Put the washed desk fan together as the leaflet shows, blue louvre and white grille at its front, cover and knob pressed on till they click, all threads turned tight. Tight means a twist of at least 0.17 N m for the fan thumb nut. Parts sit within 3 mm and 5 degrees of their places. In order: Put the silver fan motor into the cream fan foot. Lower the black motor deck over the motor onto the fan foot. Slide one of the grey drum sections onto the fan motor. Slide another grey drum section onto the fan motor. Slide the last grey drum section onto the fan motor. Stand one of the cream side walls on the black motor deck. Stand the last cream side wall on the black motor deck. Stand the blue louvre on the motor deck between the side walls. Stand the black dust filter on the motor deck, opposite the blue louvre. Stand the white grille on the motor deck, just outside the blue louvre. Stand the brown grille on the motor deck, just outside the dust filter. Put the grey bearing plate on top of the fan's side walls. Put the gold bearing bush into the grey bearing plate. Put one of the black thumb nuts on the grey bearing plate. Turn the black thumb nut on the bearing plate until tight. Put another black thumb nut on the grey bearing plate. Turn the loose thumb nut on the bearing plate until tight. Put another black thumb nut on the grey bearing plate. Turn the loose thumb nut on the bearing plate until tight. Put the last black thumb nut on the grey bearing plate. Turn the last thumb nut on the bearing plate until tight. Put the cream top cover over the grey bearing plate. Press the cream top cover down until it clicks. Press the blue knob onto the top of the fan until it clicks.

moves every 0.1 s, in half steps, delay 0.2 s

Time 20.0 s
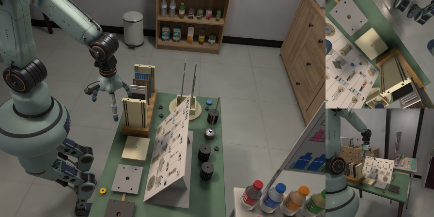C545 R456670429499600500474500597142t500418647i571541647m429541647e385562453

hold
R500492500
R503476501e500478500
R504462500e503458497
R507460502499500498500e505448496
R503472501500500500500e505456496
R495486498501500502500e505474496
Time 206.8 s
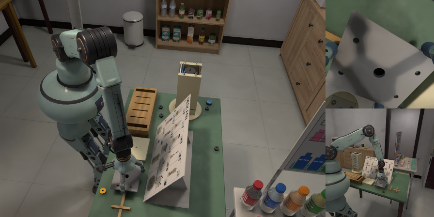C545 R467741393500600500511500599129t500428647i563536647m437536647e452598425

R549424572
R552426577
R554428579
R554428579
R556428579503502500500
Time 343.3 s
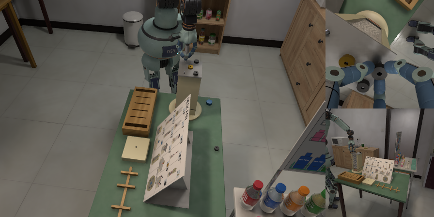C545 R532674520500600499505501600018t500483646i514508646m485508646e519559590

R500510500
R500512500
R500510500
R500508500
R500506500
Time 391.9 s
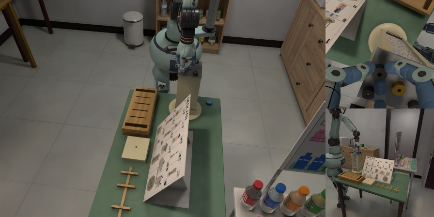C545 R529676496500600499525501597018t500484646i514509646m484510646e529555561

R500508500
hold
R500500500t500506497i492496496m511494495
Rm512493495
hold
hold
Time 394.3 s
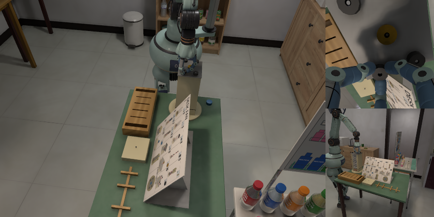C545 R530677496500600499546499411017t500485645i514509646m485511646e529555561

R499502498499604498500
R499500498501604497500
R499500498501606497500
R499502498499604498500
R497500499499604498500t500508497i488498495m511491493
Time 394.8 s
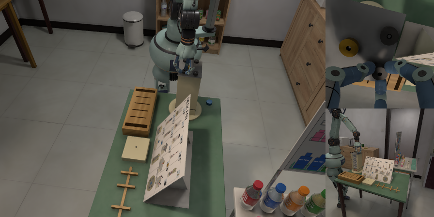C545 R530677496500600499442499419018t500484646i514508646m485510646e529555561

R497500499501604497500
R499502498501606497500
R498502501499606498500
R498500501499604498500
R498500501501604497500
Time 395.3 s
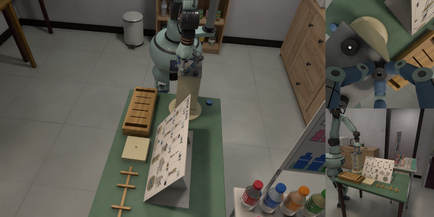C545 R530677495501600499400500495018t500484646i514509646m485509646e529556560

R498502501501606497500
R500502500500604500500
R500500500500604500500
R498500501501604497500
R498502501501578497500
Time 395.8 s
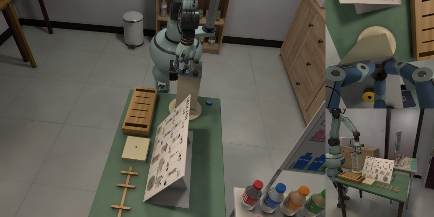C545 R529677495500600498449501586018t500484646i514509646m484510646e529555561

R500502500500536500500
Rt500507497i491498496m510493495
Ri490497495m512492494
Rt500508496
R500500500500496500500t500504498i495498498m506496497
R500500500500492500500t500499500i500500501m499500500
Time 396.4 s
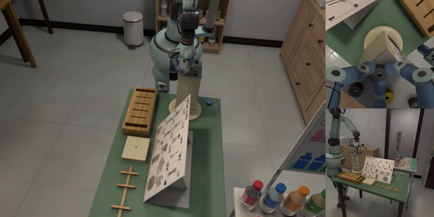C545 R529677495500600498482501598018t500484646i513509646m484510646e529556560

R500500500500468500500t500497500i502501500m498501500
R500502500501428502500t500496500i504502500m497502500
R503502501501404502500t500493500i507504500m495504500
R503500501499398503500t500492500i507503500m494504500
R501498502498398501500t500495500m497502500
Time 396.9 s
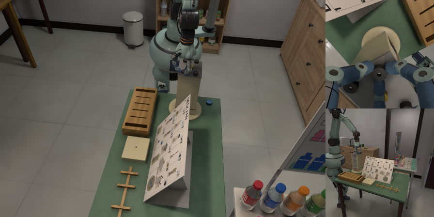C545 R529678495500600499447501584024t500480646i516510646m481511646e529556560

R500500500501396502500
R500500500501396502500
R500500500501398502500i501500501m501499501
R501500502499398503500
R500500500499398503500
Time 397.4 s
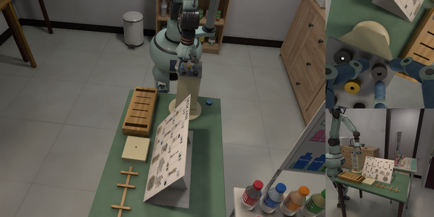C545 R529678496500600499401500512036t500474646i522513646m477513646e529556560

R500500500501396502500
R500500500501396502500
R500500500501398502500
R500500500501398502500
R500500500501396502500
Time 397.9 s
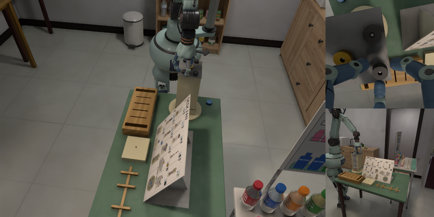C545 R529678496500600498441499419035t500474646i523513647m478513647e529555561

R500500500501398502500
R500500500499398503500
R500500500499396503500
R500500500501396502500
R500500500501398502500
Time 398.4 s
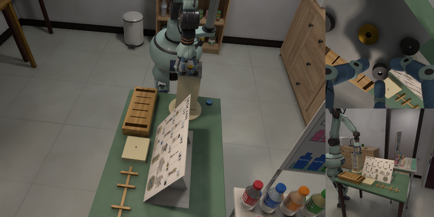C545 R529678496500600498535498406035t500474646i523513647m478513647e529555561

R500500500501398502500
R500500500501398502500
R500500500499398503500
R500500500499396503500
R500500500501398502500
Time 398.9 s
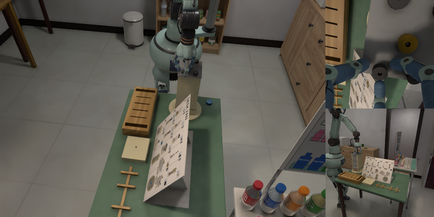C545 R529677496500600499597500477035t500474646i523513647m478513647e529555561

R500500500501396502500
R500500500499396503500
R500500500499398503500
R500500500501398502500
R500500500501396502500
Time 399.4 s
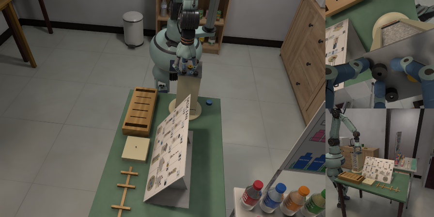C545 R529677496500600498574501567035t500474646i523513647m478513647e529555561

R500500500500424500500
R500500500500466500500
hold
hold
Rt500506501i495497500m505497500
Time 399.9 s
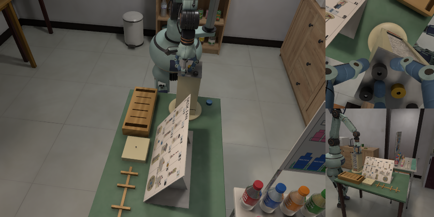C545 R529677496500600499519501598035t500474646i523513647m478513647e529555561

Rt500510501
R500500500500502500500t500504500i495497499m505497499
R500500500500504500500t500505500i495497500m505497500
R500500500500506500500t500503498i496498498m504498498
R500500500500514500500t500507497i493496496m508496496
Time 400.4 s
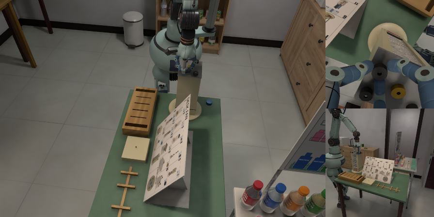C545 R529677496500600499521501598023t500481647i517510647m483510647e529555560

R500500500500532500500m507496496
R498500501499564498500t500506497i494497497m507495496
R498498501499594498500i493497497
R498498501499608498500t500507497m508494496
R500498500501608497500i491496496m509494495
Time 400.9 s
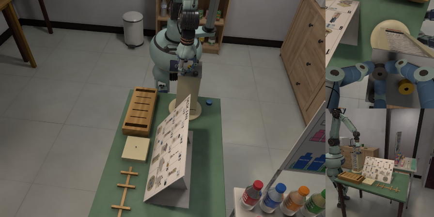C545 R529678496500600498563501578019t500483646i515509645m485509646e529555561

R501498502501608497500t500508497i490495496m510493495
R500498500501610497500t500509496i490494495m511493494
R500498500499608498500
R500498500499608498500
R501498502501608497500
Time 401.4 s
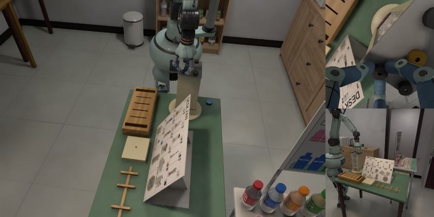C545 R529678496500600498599500486018t500483646i515508646m485509646e529555561

R500498500501610497500
R500498500499608498500
R501498502499610498500
R501498502499610498500
R500498500501608497500
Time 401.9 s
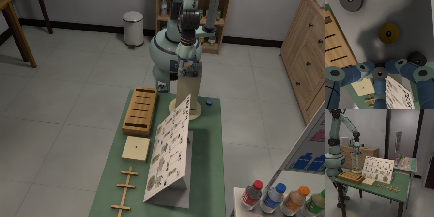C545 R529678496500600498539499408018t500483646i515508646m485509646e529555561

R500498500501608497500
R500498500499608498500i489495495m510492495
R500498500499610498500
R500498500499608498500
R500498500499608498500
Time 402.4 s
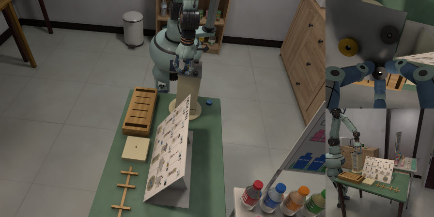C545 R529678496500600499449499414018t500483646i515508646m485509646e529556560

R500498500501608497500
R500498500501610497500
R500498500499608498500
R500498500499608498500
R500498500499608498500
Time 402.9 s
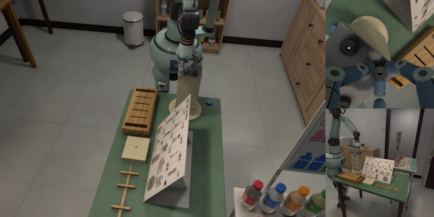C545 R530678496500600499400500509018t500483646i515508646m485508646e529556560

R500498500499608498500
R498498501499608498500
R498498501501610497500
R500498500501598497500
R500498500499558498500
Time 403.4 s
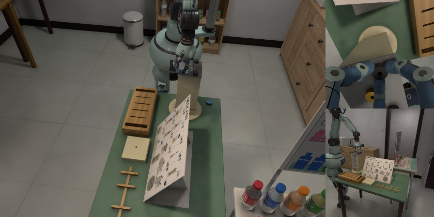C545 R530678496501600499448501585018t500483646i515508646m485508646e529555560

R500498500500518500500
Rt500508497i491497496m509495495
Rt500506497i493498497m507496496
Rt500504498i495498498m505497497
R498498501498496501500t500501499i499499499m502499499
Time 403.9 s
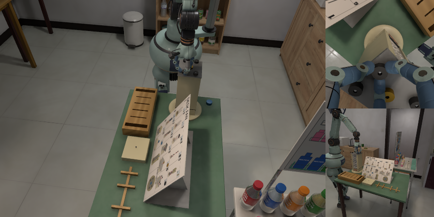C545 R530678496501600499482501598018t500483646i515509646m485509646e529556560

R498498501498484501500t500499500i501500500m499500500
R500498500500448500500t500497500i503501500m498501500
R500498500501414502500t500495500i505502500m495503500
R498500501499400503500t500493500i507504500m494504500
R498500501499398503500t500495500i505503500m496503500
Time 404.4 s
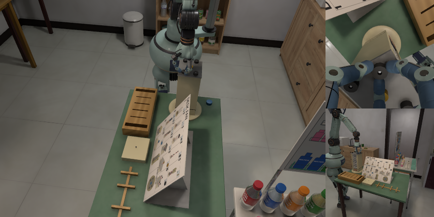C545 R529677496501600499455502589023t500480646i517510646m483509646e529555561

R500500500499396503500
R500500500499396503500
R498500501501398502500
R498498501501398502500
R499500498498398501500
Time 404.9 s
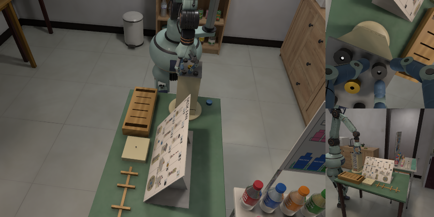C545 R529677496500600498401500513035t500475646i522513646m478512646e529555561

R500500500498396501500
R500500500499396503500
R500500500499398503500
R500500500501398502500
R500500500501396502500
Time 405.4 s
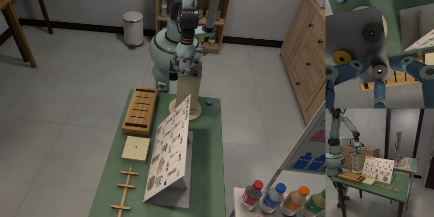C545 R529677496501600498441499419035t500475646i522513646m478513646e529555561

R500500500499398503500
R500500500499398503500
R500500500499398503500
R500500500499398503500
R500500500499396503500
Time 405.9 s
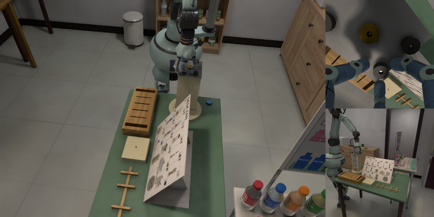C545 R529677496501600498534498406035t500475646i522513646m478513646e529555561

R500500500501398502500
R500500500501396502500
R500500500499398503500
R500500500499396503500
R500500500499398503500
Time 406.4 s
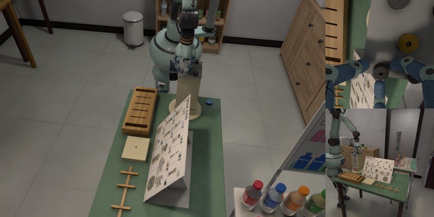C545 R529677496501600499594499466035t500475646i522513646m478513646e529555561

R500500500499398503500
R500500500499398503500
R500500500499398503500
R500500500499398503500
R500500500499398503500
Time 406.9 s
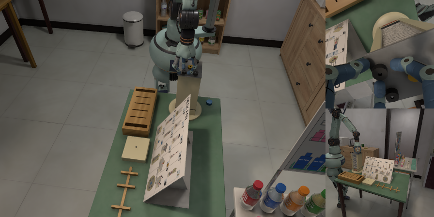C545 R529677496500600498581501559035t500475646i522513646m478513646e529555561

R500500500501406502500
R500500500500444500500
hold
R500500500500498500500
hold
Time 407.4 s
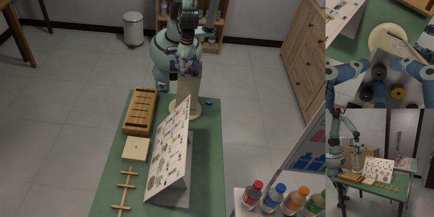C545 R529677496501600498520501598035t500475646i522513646m478513646e529555561

Rt500506500i495497500m504498500
R500500500500502500500t500509500i491495500
Rt500504500m504498500
R500500500500504500500t500504500i496498500m504497500
R500500500500508500500t500503500i498499500m504498500
R500500500500516500500t500501500m501499500
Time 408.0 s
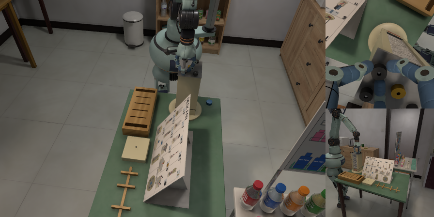C545 R529677496501600499521501598023t500481646i516509646m482511646e529555561

R500500500500530500500t500503498i494497497m505497497
R500500500499564498500t500506497i490495495m509494495
R500500500501594497500t500508496i489494494m510493494
R499498498501606497500i489495495
R499498498501610497500i488495494m510492494
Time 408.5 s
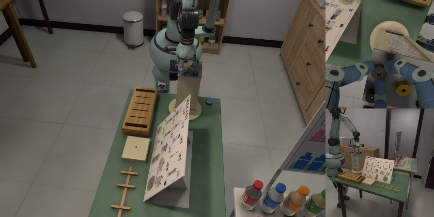C545 R529677496501600498556501583019t500483646i514508646m484510646e529555561

R499498498501610497500
R499498498501608497500
R499498498501608497500
R497498497501608497500
R497498499501608497500
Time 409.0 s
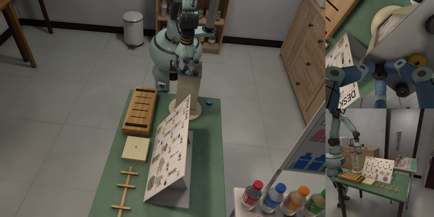C545 R529678496501600499600499494018t500484645i514508646m485510646e529555561

R497498499500608500500
R498498501500608500500
R498498501501608497500
R498498501501610497500m509491494
R496498502501610497500
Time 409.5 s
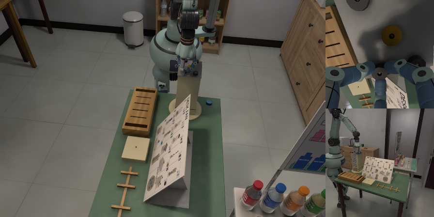C545 R530678496500600498547498412018t500484645i514508646m485510646e529555561

R496498502499610498500
R499498503501608497500
R501498502501608497500
R501498502501608497500
R502498504501608497500
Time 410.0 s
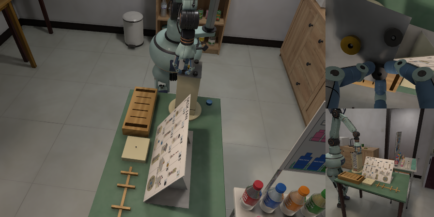C545 R529678496501600498457499410018t500484645i514508646m485510646e529555561

R502498504501608497500
R501498502501608497500i487495493m508490495
R501498502501608497500
R503498501501608497500
R503498503501608497500
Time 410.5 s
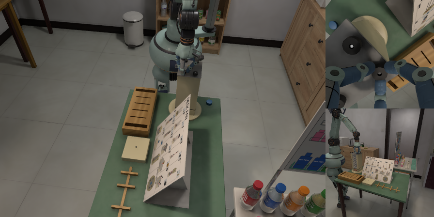C545 R529678495501600498400501501018t500484645i514508646m484510646e529555561

R503498501501610497500
R501498502501608497500
R501498502501608497500
R503498503502600499500m509493495
R503498501502560499500
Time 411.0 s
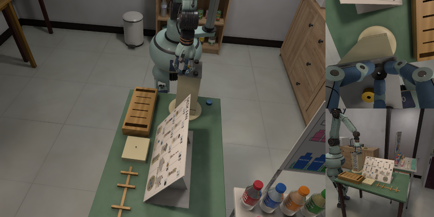C545 R529678495501600498449502586018t500483646i514508646m484509646e529556560

hold
R503498501500502500500
hold
hold
R500500500500500500500
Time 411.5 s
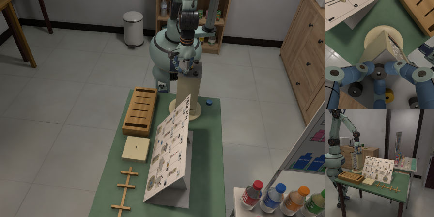C545 R529678495500600499483502599018t500483646i514508646m484509646e529556560

hold
Ri489494494
hold
R500500500
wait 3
R503498501500496500500i490495495m508494496
R503496501500486500500t500503499i495498498m504497498
R503496501500450500500t500499500i501500500m499500500
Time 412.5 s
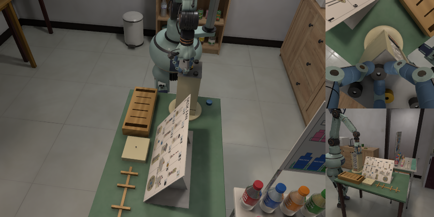C545 R529678495501600499484502599018t500483646i514508645m484509646e529556560

R503498501499416503500t500497500i502501500m498502500
R503498501499400503500t500496500i504502500m496503500
R503500501499396503500t500494500i506503500m495504500
R500500500499396503500i507504500
R500500500501396502500i504503500
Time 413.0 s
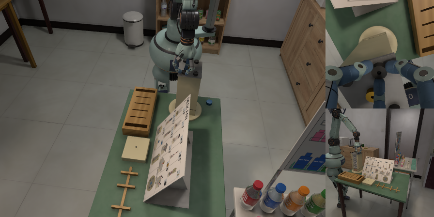C545 R529677495500600498427501568025t500479646i517510646m481510646e529555561

R500500500501396502500
R499502498498398501500m500500501
R500500500498398501500i500500501
R500500500501398502500
R500500500501396502500
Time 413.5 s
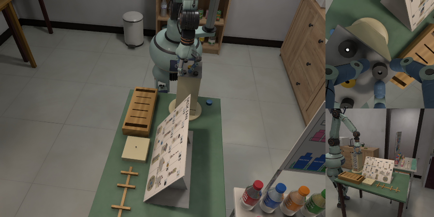C545 R529678495501600498403500477034t500475646i522513646m478513646e529555561

R500500500499396503500
R500500500499398503500
R500500500499398503500
R500500500499398503500
R500500500501398502500
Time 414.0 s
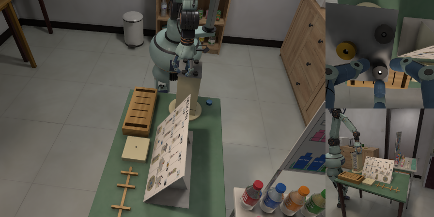C545 R529678495500600499465499406034t500475646i522513647m478513647e529556560

R500500500501398502500
R500500500499398503500
R500500500499396503500
R500500500499396503500
R500500500501396502500
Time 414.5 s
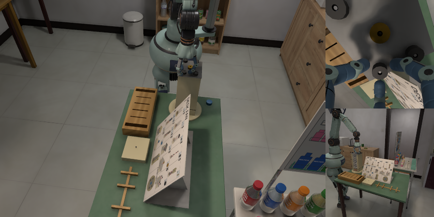C545 R529678495500600498549498413034t500475646i522513647m478513647e529556560

R500500500501396502500
R500500500499398503500
R500500500498398501500
R500500500499396503500
R500500500499396503500
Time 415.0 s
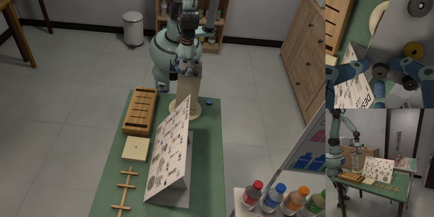C545 R529678495500600499600500502034t500475646i522513647m478513647e529556560

R500500500499398503500
R500500500499398503500
R500500500499398503500
R500500500501402502500
R500500500500442500500
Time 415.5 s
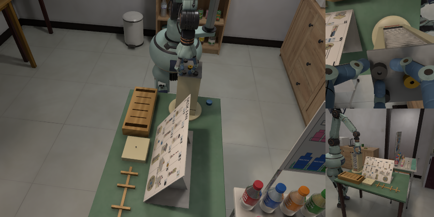C545 R529678495500600498554501584034t500475646i522513647m478513647e529556560

R500500500500480500500
hold
hold
Rt500505501i495497500m505497500
Rt500509501
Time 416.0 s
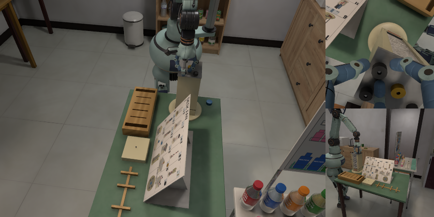C545 R529678495501600499520501598034t500475646i522513647m478513647e529556560

R500500500500502500500t500505500
R500500500500504500500t500505500i495497500m505497500
R500500500500506500500t500503498i496497498m505498498
R500500500500514500500t500507497i492495496m508495496
R500500500500528500500t500508495i490494494m509495494
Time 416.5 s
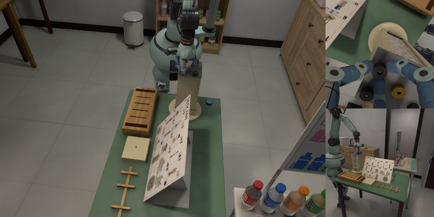C545 R529678495500600499523501597021t500481647i516509647m484509647e529556560

R500500500499560498500t500508496
R500498500501592497500i490496495m508494495
R500498500501606497500t500508497
R500498500501608497500i489496494m509493495
R500498500499608498500
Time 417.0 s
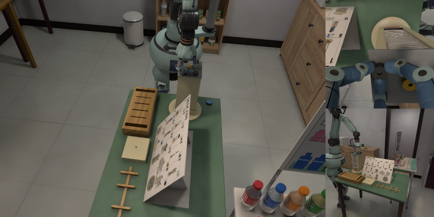C545 R529678495501600499577500564018t500483646i515508646m486509645e529556560

R500498500501608497500t500508496
R500498500501608497500
R498498501501610497500
R500498500501608497500
R500498500501608497500
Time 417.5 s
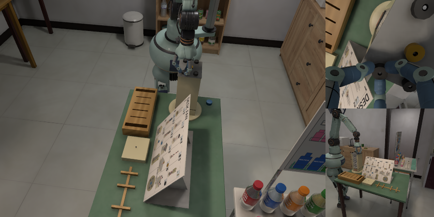C545 R529678495501600498597499477018t500483646i515508646m485509646e529556560

R498498501501610497500
R498498501501608497500
R500498500501608497500
R500498500501608497500
R498498501501610497500t500507497i488496495m509492495
